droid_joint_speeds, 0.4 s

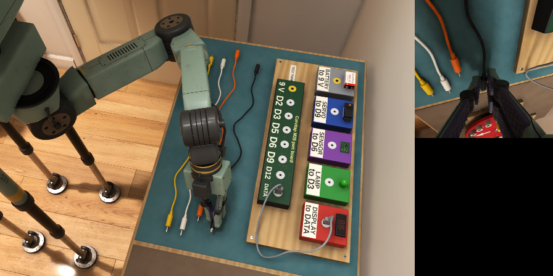R joints -51 91 67 121 82 86 -155, 658 -141 903, 19 -35 -92, 97 -9 23, 11. Torso joints 569. Base. Camera 712 -429 1786, -11 47 -88, 98 21 -1

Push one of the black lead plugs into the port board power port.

[-0.50, 0.14, -0.19, 0.25, 0.41, 0.15, 1.20, 1.00, 0.000, 0.000, 0.000, 0.000]
